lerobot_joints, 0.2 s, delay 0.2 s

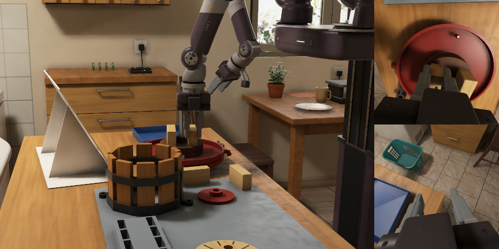R joints 55 36 64 103 0 -67 0, 243 -456 165, 38 -57 -73, -82 -57 1, 54. L joints -26 58 32 68 -1 22 107, 445 2 109, 0 0 -100, 99 -17 0, 25. Torso joints 961. Base. Camera 782 1371 465, -22 -95 -23, -97 23 1
{"right_j1.pos": 55.4, "right_j2.pos": 36.0, "right_j3.pos": 64.0, "right_j4.pos": 103.3, "right_j5.pos": 0.4, "right_j6.pos": -66.8, "right_j7.pos": -0.4, "right_grip.pos": 57, "left_j1.pos": -25.9, "left_j2.pos": 58.1, "left_j3.pos": 32.4, "left_j4.pos": 67.6, "left_j5.pos": -0.6, "left_j6.pos": 21.8, "left_j7.pos": 106.6, "left_grip.pos": 27, "t1.pos": 960.7, "forward.pos": 0.0, "left.pos": 0.0, "turn_left.pos": 0.0}

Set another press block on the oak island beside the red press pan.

{"right_j1.pos": 55.4, "right_j2.pos": 36.0, "right_j3.pos": 64.1, "right_j4.pos": 103.3, "right_j5.pos": 0.3, "right_j6.pos": -66.8, "right_j7.pos": -0.4, "right_grip.pos": 57, "left_j1.pos": -25.7, "left_j2.pos": 54.2, "left_j3.pos": 33.0, "left_j4.pos": 70.6, "left_j5.pos": 0.1, "left_j6.pos": 21.9, "left_j7.pos": 106.0, "left_grip.pos": 0, "t1.pos": 960.8, "forward.pos": 0.0, "left.pos": 0.1, "turn_left.pos": 0.0}
